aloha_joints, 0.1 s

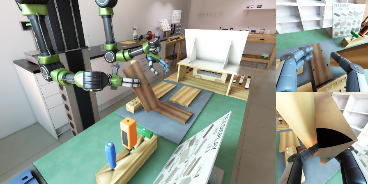R joints -2 -5 106 71 -95 5, 503 1 231, 60 77 -21, 80 -54 27, 8, tips 0 -13 143, 12 13 146, -12 12 146. L joints 19 -5 116 68 -98 44, 542 189 243, 76 -36 -54, -42 -91 2, 46, tips 0 32 145, 12 -31 147, -12 -32 147. Torso joints 727. Base. Camera 932 -538 534, -55 70 -46, 79 61 -1
[0.338, -0.082, 2.031, 1.181, -1.708, 0.762, 0.37, 0.000, 0.032, 0.145, 0.012, -0.031, 0.147, -0.012, -0.032, 0.147, -0.029, -0.096, 1.854, 1.241, -1.662, 0.095, 0.06, 0.000, -0.013, 0.143, 0.012, 0.013, 0.146, -0.012, 0.012, 0.146, 0.727, 0.000, 0.000, 0.000]

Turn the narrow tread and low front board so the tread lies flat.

[0.184, -0.152, 2.057, 1.102, -1.458, 0.789, 0.49, 0.000, 0.040, 0.146, 0.012, -0.039, 0.147, -0.012, -0.039, 0.147, 0.036, -0.131, 1.876, 1.174, -1.720, -0.135, 0.00, 0.000, 0.024, 0.117, 0.012, -0.021, 0.126, -0.012, -0.023, 0.125, 0.727, 0.000, 0.000, 0.000]
